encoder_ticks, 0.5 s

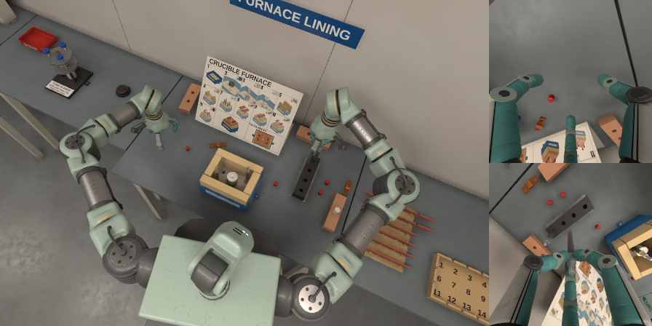R joints 99 38 -87 83 -126 123 84, 562 -240 1041, 0 1 -100, -15 99 1, 7, tips 0 -10 145, 11 6 146, -10 6 146. L joints 85 48 -93 78 -123 99 76, 564 357 881, 1 0 -100, 25 97 0, 94, tips 0 55 147, 48 -28 147, -48 -27 147. Torso joints 360. Base. Camera -28 -37 1953, 45 3 -89, 19 -98 6
3172,2477,1060,2990,609,3444,3008,7,0,-10,145,11,6,146,-10,6,146,3009,2598,994,2939,652,3170,2908,94,0,55,147,48,-28,147,-48,-27,147,360,0,0,2048

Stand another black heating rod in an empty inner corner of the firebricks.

3188,2336,1080,3051,645,3444,2983,21,0,13,130,-18,-10,121,19,-12,121,3009,2598,994,2939,652,3170,2908,95,0,55,147,48,-28,146,-48,-27,147,360,0,0,2048
